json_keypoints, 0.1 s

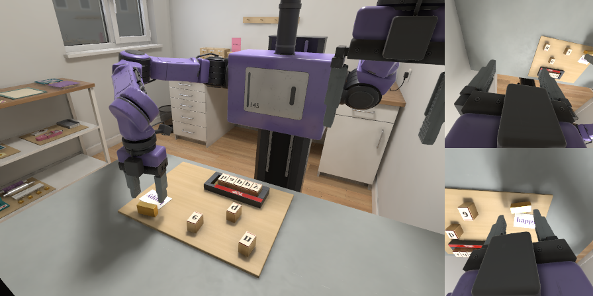R 554 -158 67, -1 0 -100, 24 -97 0, 60. L 554 252 328, 0 0 -100, 0 -100 0, 94. Camera 889 216 436, -79 -41 -46, -47 88 1
{"right": {"points": [555.1, -158.1, 187.4, 544.3, -119.1, 67.5, 563.9, -196.6, 67.2]}, "left": {"points": [554.1, 252.0, 447.6, 554.1, 195.0, 327.6, 554.1, 309.0, 327.6]}}

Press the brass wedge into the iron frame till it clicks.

{"right": {"points": [561.5, -162.6, 183.6, 553.7, -123.1, 63.7, 569.1, -201.5, 63.5]}, "left": {"points": [553.9, 252.3, 447.6, 553.9, 195.3, 327.6, 553.8, 309.3, 327.6]}}
